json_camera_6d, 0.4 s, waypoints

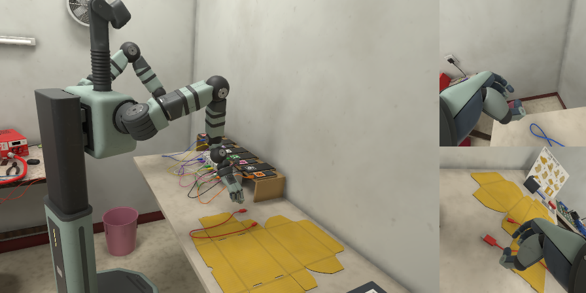R 69 222 1166, 9 90 42, 48 33 -81, 14, tips 14 21 91, 14 58 92, 5 36 62, -8 34 55. L -327 -135 1631, 26 72 65, 74 27 -61, 11, tips 15 -23 90, 15 -56 92, 5 -37 62, -9 -34 55. Base. Camera 647, 8 -94 -33
{"right": {"position": [0.069, 0.222, 1.166], "rotation": [0.872, -0.277, 0.402, 0.480, 0.332, -0.812], "gripper": 0.014, "thumb": [0.014, 0.021, 0.091], "index": [0.014, 0.058, 0.092], "middle": [0.005, 0.036, 0.062], "ring": [-0.008, 0.034, 0.055]}, "left": {"position": [-0.327, -0.135, 1.631], "rotation": [0.613, -0.641, 0.461, 0.745, 0.274, -0.608], "gripper": 0.011, "thumb": [0.015, -0.023, 0.090], "index": [0.015, -0.056, 0.092], "middle": [0.005, -0.037, 0.062], "ring": [-0.009, -0.034, 0.055]}, "base": [0.000, 0.000, 0.000]}

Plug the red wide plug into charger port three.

{"right": {"position": [0.066, 0.255, 1.178], "rotation": [0.873, -0.279, 0.401, 0.479, 0.332, -0.812], "gripper": 0.014, "thumb": [0.014, 0.020, 0.091], "index": [0.014, 0.058, 0.092], "middle": [0.005, 0.037, 0.062], "ring": [-0.008, 0.034, 0.055]}, "left": {"position": [-0.327, -0.135, 1.632], "rotation": [0.612, -0.643, 0.461, 0.745, 0.273, -0.609], "gripper": 0.011, "thumb": [0.015, -0.023, 0.090], "index": [0.015, -0.056, 0.092], "middle": [0.005, -0.037, 0.063], "ring": [-0.009, -0.034, 0.055]}, "base": [0.000, 0.000, 0.000]}
